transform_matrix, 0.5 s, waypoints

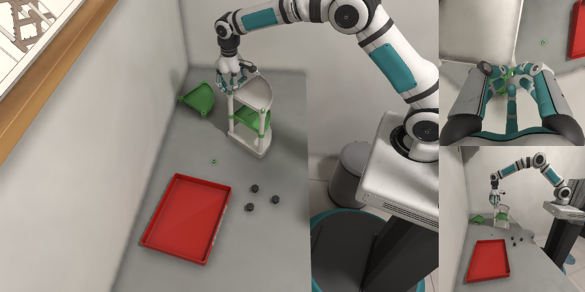R 705 -72 293, 0 0 -100, 87 49 0, 30, tips 0 -23 147, 22 -7 147, 14 19 147, -14 19 147, -22 -7 146. Base. Camera 233 787 1110, 34 -54 -77, -88 -48 -5
matrix: -0.495 0.869 0.000 0.705 0.869 0.495 0.000 -0.072 0.000 0.000 -1.000 0.293; gripper: 0.030; thumb: 0.000 -0.023 0.147; index: 0.022 -0.007 0.147; middle: 0.014 0.019 0.147; ring: -0.014 0.019 0.147; little: -0.022 -0.007 0.146
base: 0.000 0.000 0.000

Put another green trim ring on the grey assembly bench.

matrix: -0.495 0.869 0.002 0.705 0.869 0.495 -0.001 -0.072 -0.002 0.001 -1.000 0.270; thumb: 0.000 -0.024 0.147
